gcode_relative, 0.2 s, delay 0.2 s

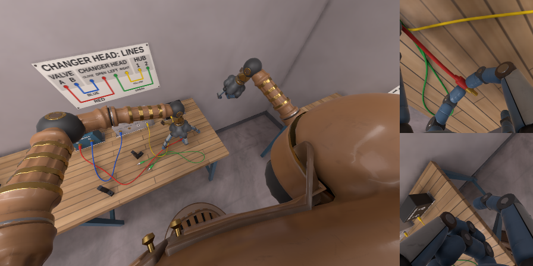R 671 -493 235, 47 8 -88, -88 5 -47, 0, tips 0 27 136, 30 0 179, 0 -24 92, -29 0 179. L 590 -143 52, 1 -1 -100, 100 8 1, 7, tips 0 12 162, 134 0 167, 0 -15 162, -125 0 173. Base. Camera 103 -36 808, 52 -25 -81, -44 -90 0

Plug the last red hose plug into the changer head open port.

T1 M100 (thumb) 0.0 0.3 -1.1
T2 G91 G1 X4.7 Y10.0 Z30.5 A-0.4 B2.7 C5.2 S0.0
T2 M100 (index) -5.0 0.0 2.6
T2 M100 (ring) 1.0 0.0 0.3
